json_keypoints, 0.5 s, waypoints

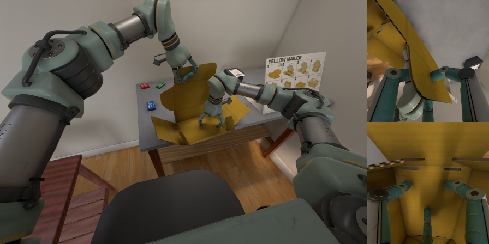R 516 -263 19, 7 -2 -100, -93 35 -7, 77, tips 0 -47 147, 40 23 146, -41 22 146. L 589 -155 244, 8 -43 -90, 99 16 1, 2, tips 0 13 128, 7 -3 126, -6 -3 126. Base. Camera 101 -19 504, 67 -15 -73, -22 -97 0
{"right": {"points": [508.6, -260.1, 139.0, 561.8, -279.9, 22.6, 471.2, -245.5, 15.9], "thumb": [0.0, -46.6, 146.7], "index": [40.5, 23.2, 146.3], "middle": [-40.9, 22.1, 146.5]}, "left": {"points": [579.5, -103.3, 351.6, 599.8, -153.3, 243.8, 577.6, -157.0, 243.7], "thumb": [0.0, 13.1, 128.3], "index": [7.1, -3.1, 126.0], "middle": [-6.1, -2.9, 125.5]}, "base": [0.0, 0.0, 0.000]}

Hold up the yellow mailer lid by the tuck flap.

{"right": {"points": [507.1, -259.4, 126.7, 554.9, -276.8, 10.5, 477.9, -247.6, 3.8], "thumb": [0.0, -45.1, 145.9], "index": [31.6, 23.4, 147.2], "middle": [-38.6, 24.1, 147.6]}, "left": {"points": [575.8, -102.4, 347.6, 596.1, -152.4, 239.8, 573.5, -156.1, 239.7], "thumb": [0.0, -3.3, 118.6], "index": [-10.6, 6.1, 112.9], "middle": [10.4, 6.2, 113.2]}, "base": [0.2, -0.1, 0.000]}
